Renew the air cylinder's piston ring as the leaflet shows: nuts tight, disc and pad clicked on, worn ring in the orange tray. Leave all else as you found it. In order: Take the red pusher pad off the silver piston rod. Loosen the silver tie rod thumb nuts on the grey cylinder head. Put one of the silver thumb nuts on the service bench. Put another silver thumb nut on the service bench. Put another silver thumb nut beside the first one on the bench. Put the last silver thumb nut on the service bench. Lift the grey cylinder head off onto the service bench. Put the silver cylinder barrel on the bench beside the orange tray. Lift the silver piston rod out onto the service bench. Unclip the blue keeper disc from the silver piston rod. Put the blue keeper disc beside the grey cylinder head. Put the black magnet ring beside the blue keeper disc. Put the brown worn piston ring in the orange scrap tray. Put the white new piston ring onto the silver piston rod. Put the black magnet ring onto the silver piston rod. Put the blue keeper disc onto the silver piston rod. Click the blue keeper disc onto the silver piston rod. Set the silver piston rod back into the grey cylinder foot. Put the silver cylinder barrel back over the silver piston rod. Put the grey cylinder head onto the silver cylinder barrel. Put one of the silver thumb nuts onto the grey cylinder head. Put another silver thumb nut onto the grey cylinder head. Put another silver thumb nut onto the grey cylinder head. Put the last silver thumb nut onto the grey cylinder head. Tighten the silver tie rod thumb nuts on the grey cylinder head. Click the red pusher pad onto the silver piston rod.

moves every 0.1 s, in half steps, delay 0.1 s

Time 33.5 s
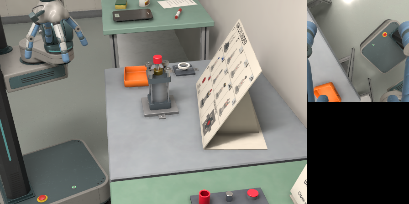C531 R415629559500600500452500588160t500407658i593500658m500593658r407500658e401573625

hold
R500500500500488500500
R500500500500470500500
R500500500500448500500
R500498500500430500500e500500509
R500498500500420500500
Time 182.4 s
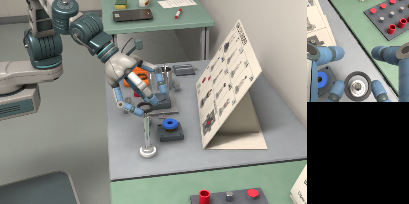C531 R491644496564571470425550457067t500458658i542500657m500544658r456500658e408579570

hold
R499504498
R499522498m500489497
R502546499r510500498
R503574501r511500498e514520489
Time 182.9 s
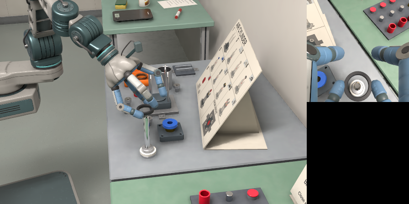C531 R491647495564571470425550457067t500458658i542500657m500544658r456500658e409580569

R500592500e518530482
R498598501m500489497e517528476
R498594501500502500500r512500497
R500574500
R501550502
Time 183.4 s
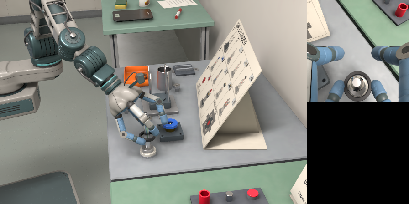C531 R491671495564571470425550457066t500458658i542500657m500543657r456500658e413586564

R498524501m500489497r513500497
Rm500488497
hold
Rr514500497
hold
R501502502
R501506502r514500496
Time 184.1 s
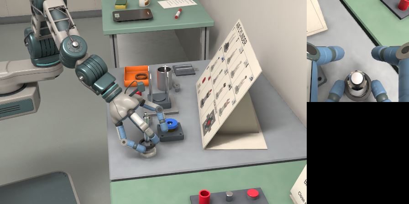C531 R491676495564571470425550457066t500458658i542500657m500543657r456500658e414588561

R501512502m500487497
R500514500
R500514500r514500496
R500514500
R500512500t500497500i503500500m500490497r511500497
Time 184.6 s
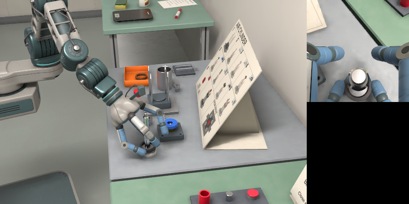C531 R491679496564571470425550457067t500458658i542500657m500544658r457500658e415590560

hold
Rm500490497r510500497
Rm500490498
Rt500497500i503500500m500493498r506500497
R502498499m500494498
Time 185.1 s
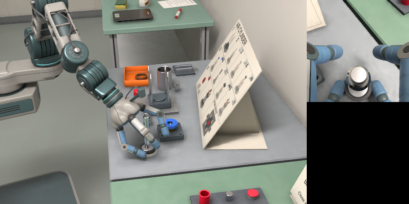C531 R491680496564571470425550457070t500455658i545500657m500544657r457500657e415590560

Rt500496500i505500500m500497498r503500498
R502498499t500497500m500498499r502500499
Rm500498499r501500499
Ri501500500m500499500r500500499
R500498500t500497500i503500500m500502500r497500500
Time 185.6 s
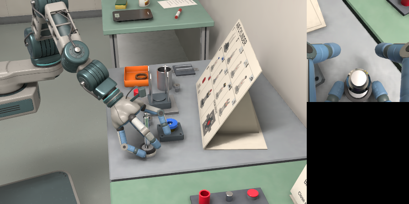C531 R491680495564571470425550457076t500450658i550500657m500546657r455500656e415590560

R502498499m500504500r496500501
Rm500505500r495500501
Rm500505500r495500501
Rm500504501r496500501
hold
